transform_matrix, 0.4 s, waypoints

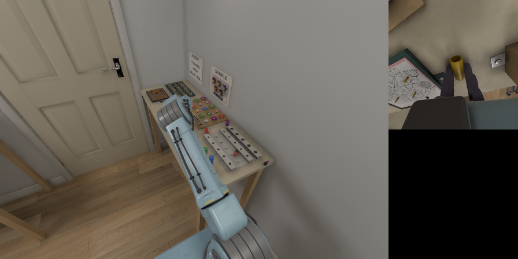R 702 -135 -8, 0 -1 -100, -97 23 0, 18. Camera 15 147 664, 67 -34 -66, -45 -89 0
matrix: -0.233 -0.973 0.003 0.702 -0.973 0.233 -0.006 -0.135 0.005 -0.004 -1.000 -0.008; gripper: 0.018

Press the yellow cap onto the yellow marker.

matrix: -0.229 -0.973 0.004 0.699 -0.973 0.229 -0.006 -0.135 0.005 -0.005 -1.000 0.014; gripper: 0.011
